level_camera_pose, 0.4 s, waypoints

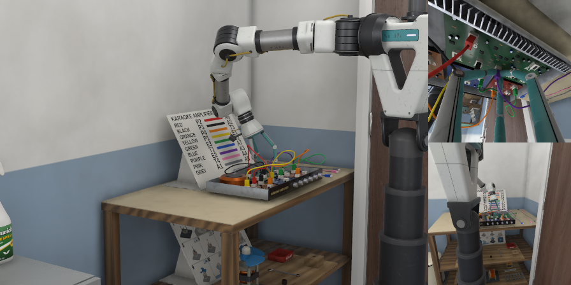R 213 456 2373, 43 90 -8, 55 -19 81, 2, tips 0 -13 196, 3 3 198, -4 4 198. Base. Camera 1345, 0 15 99, 100 0 0
R553614843543590492555481581002t500500500i500500500m500500500 B500500500

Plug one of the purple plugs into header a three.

R553617843543590492556481581057t500531487i460476472m542474472
